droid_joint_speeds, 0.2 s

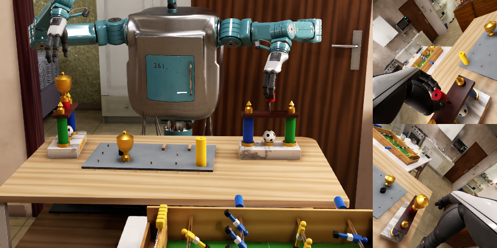R joints 85 69 -41 122 76 -98 44, 462 -329 317, 0 0 -100, 100 0 0, 96, tips 15 -12 123, 21 106 124, 4 106 125. L joints 134 85 -118 111 82 -60 22, 492 415 214, 0 0 -100, -99 12 0, 21, tips 15 -29 124, 25 -65 126, 6 -66 125. Torso joints 266. Base. Camera 2275 473 617, -94 -18 -27, -19 98 -1

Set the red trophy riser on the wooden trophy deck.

[0.00, 0.00, 0.00, 0.00, 0.00, 0.00, 0.00, 0.00, 0.000, 0.000, 0.000, 0.000, 0.000, 0.000, 0.000, 0.000, 0.000, -0.02, 0.04, 0.00, 0.04, -0.02, 0.04, 0.01, 0.93, 0.000, 0.000, 0.000, 0.000, 0.000, 0.000, 0.000, 0.000, 0.000, 0.000, 0.000, 0.000, 0.00]
